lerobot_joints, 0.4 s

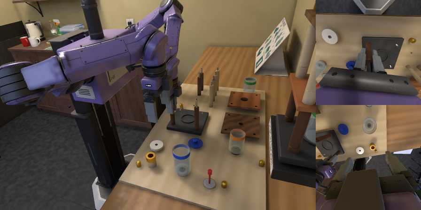R joints 136 61 60 111 -28 -115 83, 447 -269 264, 0 0 -100, 0 -100 0, 94. L joints 124 2 59 100 -37 -70 89, 401 -53 116, 0 0 -100, 16 99 0, 19. Torso joints 715. Base. Camera 696 -769 627, -38 76 -53, 92 39 -10
{"right_j1.pos": 136.4, "right_j2.pos": 60.9, "right_j3.pos": 60.2, "right_j4.pos": 111.3, "right_j5.pos": -28.2, "right_j6.pos": -114.6, "right_j7.pos": 83.2, "right_grip.pos": 100, "left_j1.pos": 124.0, "left_j2.pos": 2.4, "left_j3.pos": 58.6, "left_j4.pos": 100.5, "left_j5.pos": -37.4, "left_j6.pos": -70.0, "left_j7.pos": 89.3, "left_grip.pos": 20, "t1.pos": 715.2, "forward.pos": 0.0, "left.pos": 0.0, "turn_left.pos": 0.0}

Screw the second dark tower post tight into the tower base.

{"right_j1.pos": 136.2, "right_j2.pos": 60.9, "right_j3.pos": 60.2, "right_j4.pos": 111.4, "right_j5.pos": -28.5, "right_j6.pos": -114.4, "right_j7.pos": 83.2, "right_grip.pos": 100, "left_j1.pos": 111.7, "left_j2.pos": 8.0, "left_j3.pos": 69.2, "left_j4.pos": 100.0, "left_j5.pos": -46.3, "left_j6.pos": -83.4, "left_j7.pos": 37.9, "left_grip.pos": 0, "t1.pos": 716.8, "forward.pos": 0.0, "left.pos": 0.0, "turn_left.pos": 0.0}
